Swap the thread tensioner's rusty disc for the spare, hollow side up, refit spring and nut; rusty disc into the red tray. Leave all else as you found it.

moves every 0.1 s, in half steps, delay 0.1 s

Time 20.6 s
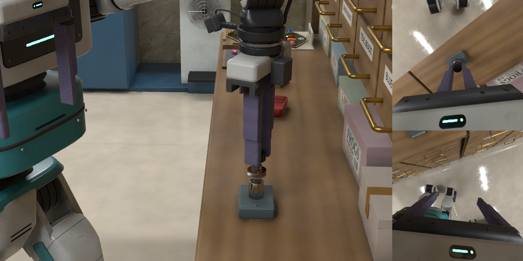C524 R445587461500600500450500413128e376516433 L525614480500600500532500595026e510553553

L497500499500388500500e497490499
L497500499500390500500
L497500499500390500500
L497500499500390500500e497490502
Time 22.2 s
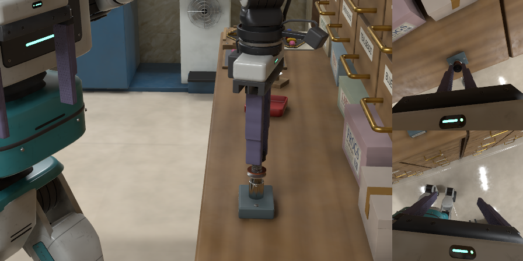C524 R445587461500600500450500413128e376516433 L525614480500600500488500401026e507545553

L502500499500390500500
L502500499500390500500
L502500499502390499500e490486495
L500500500500388500500
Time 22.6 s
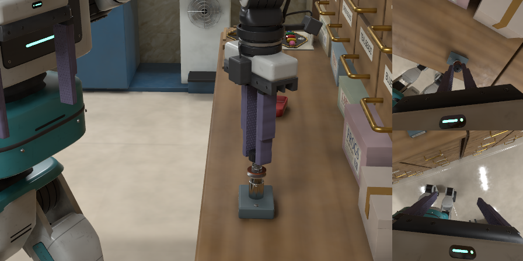C524 R445587461500600500450500413128e376516433 L525613480500600500565500424026e505541553

L500500500500388500500e489484493
L500500500500390500500
L500500500500414500500
L500500500500458500500
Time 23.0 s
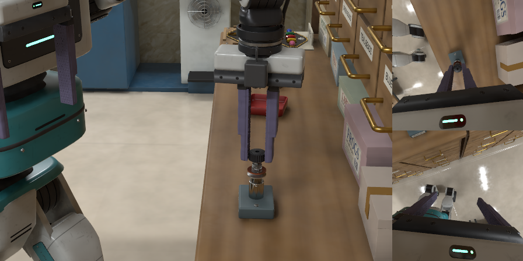C524 R445587461500600500450500413128e376516433 L525613480500600500600500490026e503539552

hold
hold
L500500500500500500510
L500500500500500500509
hold
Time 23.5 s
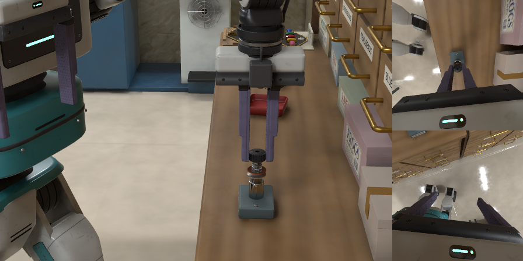C524 R445587461500600500450500413128e376516433 L525613480500600500600500495034e503539552

hold
L500500500500508500500
L500500500500548500500e502502499
L500500500500588500500
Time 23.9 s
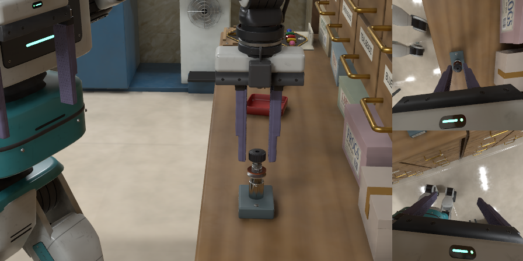C524 R445587461500600500450500413128e376516433 L525613480500600500598500480035e503539552

L500500500500606500500
L500502500500610500500e510514501
L500500500500610500500
L500500500500610500500
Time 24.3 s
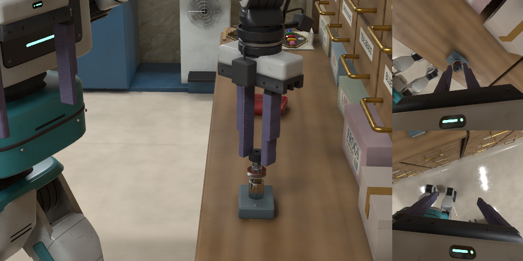C524 R445587461500600500450500413128e376516433 L525613480500600500553500415035e505542553

L500500500500612500500e507512500
L501502502502610499500
L500500500500610500500
L500500500500610500500e504510500
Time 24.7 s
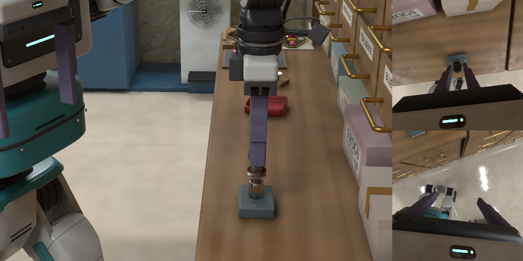C524 R445587461500600500450500413128e376516433 L525614480500600500472500404035e507545553

L500500500500610500500
L499500498500612500500
L500500500500610500500e504508500
L501500502502610499500
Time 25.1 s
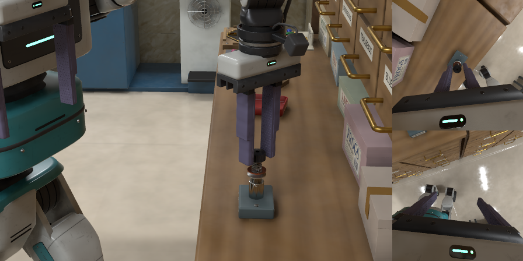C524 R445587461500600500450500413128e376516433 L525614480499600500410499456035e508547553

L500500500499610498500
L500502500500610500500e504510502
L500500500500610500500
L499500498500612500500
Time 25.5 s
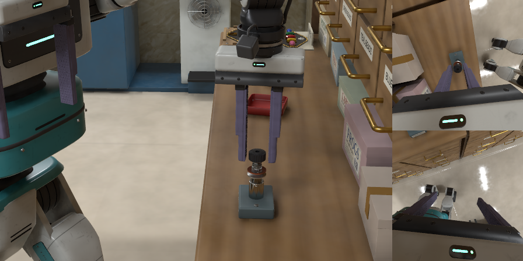C524 R445587461500600500450500413128e376516433 L525614480500600500407500537035e509550553

L500500500500612500500e502506499
L501500502500610500500
L500500500499610498500
L500500500500610500500e502508499
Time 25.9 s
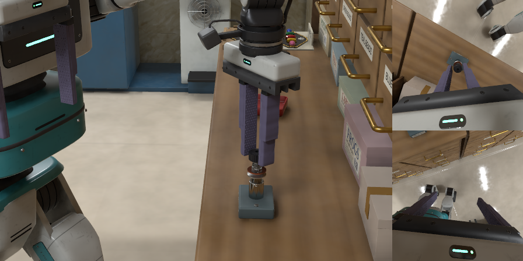C524 R445587461500600500450500413128e376516433 L525614480500600500466500594035e510552554

L500500500500610500500
L499500498500610500500
L500500500500610500500e501504502
L500500500500612500500
